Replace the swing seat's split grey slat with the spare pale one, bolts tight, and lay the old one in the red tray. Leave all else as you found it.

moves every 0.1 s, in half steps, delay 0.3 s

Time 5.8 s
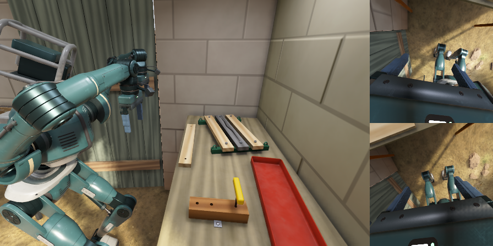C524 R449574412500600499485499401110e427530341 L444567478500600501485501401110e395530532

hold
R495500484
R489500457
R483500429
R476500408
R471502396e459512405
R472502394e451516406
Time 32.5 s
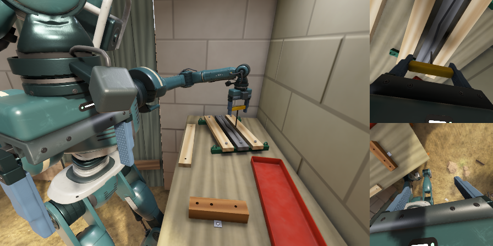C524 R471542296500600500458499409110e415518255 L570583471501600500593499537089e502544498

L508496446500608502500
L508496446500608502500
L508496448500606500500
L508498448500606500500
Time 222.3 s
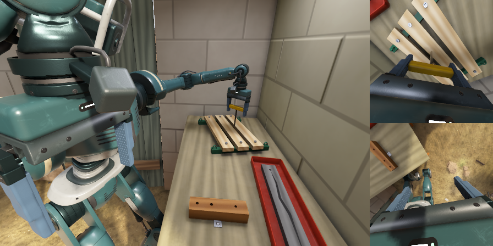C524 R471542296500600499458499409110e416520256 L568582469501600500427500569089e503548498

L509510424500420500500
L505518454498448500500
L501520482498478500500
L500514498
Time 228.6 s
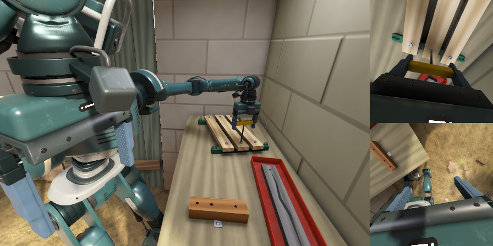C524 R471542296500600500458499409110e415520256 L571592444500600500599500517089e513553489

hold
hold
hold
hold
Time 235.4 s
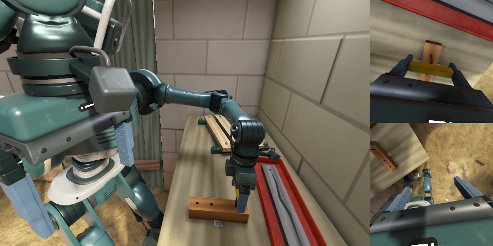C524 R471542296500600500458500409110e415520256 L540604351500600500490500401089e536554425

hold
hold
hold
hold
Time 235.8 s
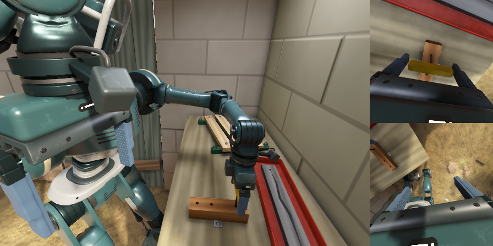C524 R471542296500600500458500409110e415520256 L540604351500600500490500401110e536554425

hold
hold
L500480500
L500460500
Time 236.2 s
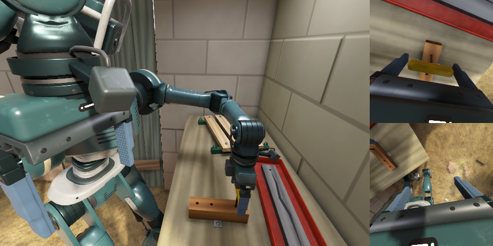C524 R471542296500600500458500409110e415520256 L540604351500600500490500401110e536554425

L500440500
L496432502
L482428505
Re500502500 L465434510e502458506
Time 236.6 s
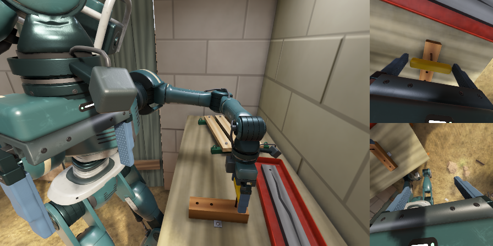C524 R471542296500600500458499409110e415520256 L540601351500600500490500401110e536552425

L447448518e501454516
L434464521e501468518
L441476518
L459486511
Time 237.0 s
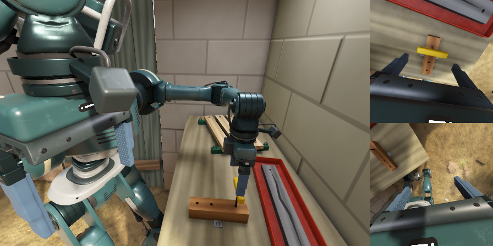C524 R471542296500600500458500409110e415520256 L536585352500600500489500401110e537545425

L479494507
hold
hold
hold
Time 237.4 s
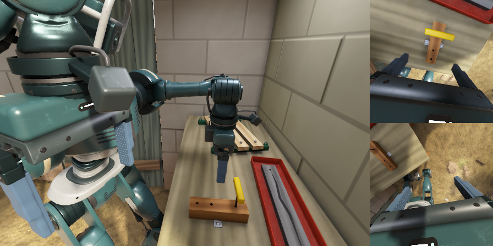C524 R471542296500600500458500409110e415520256 L525580356500600500490500401110e537540427

hold
hold
hold
hold
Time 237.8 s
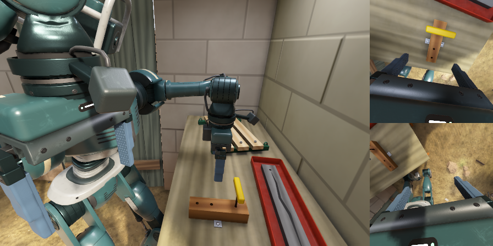C524 R471542296500600500458500409110e415520256 L523579356500600500490500401110e537540428

hold
hold
hold
hold
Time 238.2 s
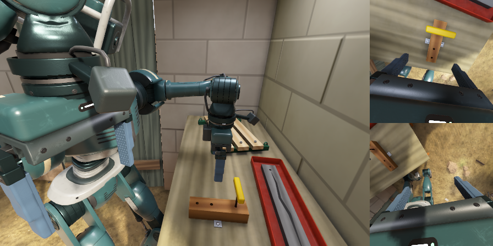C524 R471542296500600500458500409110e415520256 L523579356500600500490500401110e537540428

hold
hold
hold
hold
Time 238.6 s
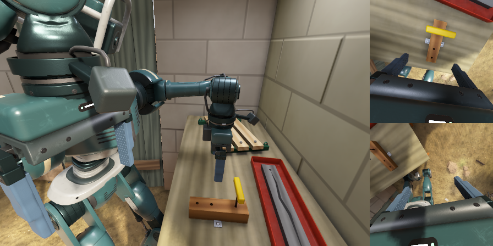C524 R471542296500600500458500409110e415520256 L523579356500600500490500401110e537540428

done
